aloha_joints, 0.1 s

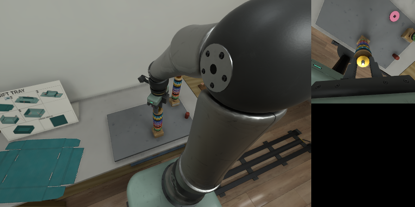R joints 5 0 3 135 0 46 137, 357 -11 295, -1 0 -100, 65 -76 0, 30. Torso joints 584. Base. Head -19 52. Camera 3 125 818, 58 -20 -79, -33 -94 0
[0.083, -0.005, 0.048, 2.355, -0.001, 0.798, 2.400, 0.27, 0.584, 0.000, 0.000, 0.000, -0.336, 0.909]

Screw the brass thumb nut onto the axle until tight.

[0.083, -0.002, 0.048, 2.352, -0.001, 0.799, 2.407, 0.41, 0.584, 0.000, 0.000, 0.000, -0.339, 0.908]
